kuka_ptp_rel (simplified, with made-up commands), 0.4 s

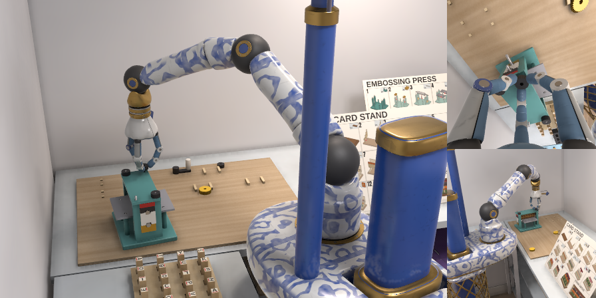R joints -5 53 41 71 -34 67 -156, 572 259 171, 0 1 -100, -92 -39 0, 19, tips 0 -17 146, 16 9 146, -15 9 146. Torso joints 577. Base. Camera -883 790 935, 80 -43 -43, -48 -88 -1

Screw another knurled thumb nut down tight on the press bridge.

PTP_REL {A1 -0.01, A2 0.18, A3 -0.10, A4 0.16, A5 -0.10, A6 -0.32, A7 0.08}
GRIP(3.9)
